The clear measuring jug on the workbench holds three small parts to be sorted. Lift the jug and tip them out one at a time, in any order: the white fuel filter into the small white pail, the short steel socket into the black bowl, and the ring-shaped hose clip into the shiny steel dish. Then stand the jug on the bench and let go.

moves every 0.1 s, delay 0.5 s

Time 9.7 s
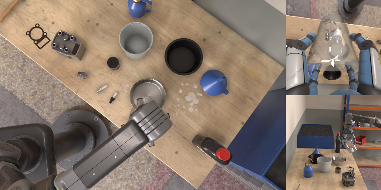C584 R498686249493600497462500592118t500429649i567499650m502563649r434498649e431641198

R492493543505447498500t501526501r536501499
R494494546505447494500t502526500
R497495548505447491500t502526500
R499496550503448487500t502526501i459497497e501501521
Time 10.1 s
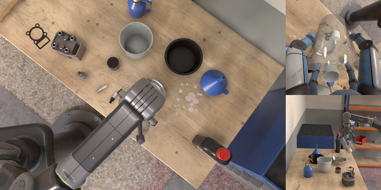C584 R492683261490599497418494556118t500429649i567499650m502563649r434498649e434643203

R501496551501449483500t502526501e498498521
R503497554498451479500t502526501e496496522
R506497557496453475500t502526501i459496497m496469499e495496523
R511499562493456471500t502526501e494496527
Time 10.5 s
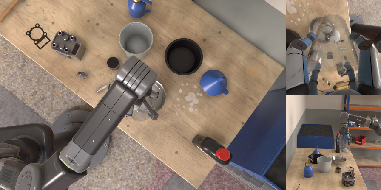C584 R490681274494600498400494503118t500429649i567499650m502562649r434498649e437646210

R515501566490460466500t502526501
R521504571489469461500t502526501
R526506573490477457500t502526501
R530509568494487458500t502526501
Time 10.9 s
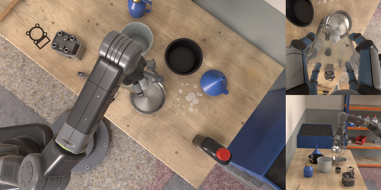C584 R491680290512599501414511451117t500429649i567498650m502562649r434498649e436645217

R531511559498493461500t502526501
R529511546501497469500t502526501
R524510533502499476500t502526501
R516507520502500485500t502526501i459495496r535502499
